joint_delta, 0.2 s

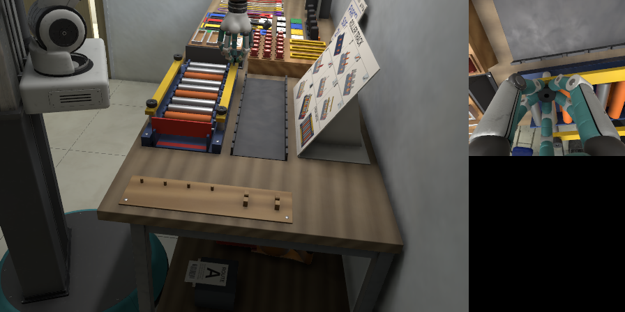R joints -17 26 102 0 52 -168, 572 161 907, 0 0 -100, -100 -10 0, 23, tips 0 -20 145, 18 -6 145, 11 16 145, -12 16 146, -18 -6 146. Torso joints 609. Base. Camera 176 -1116 1425, 26 78 -56, 96 -27 6

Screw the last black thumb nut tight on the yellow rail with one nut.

R500503503500494500484t500514492i485507491m491486491r510482488l518506489 B500500500
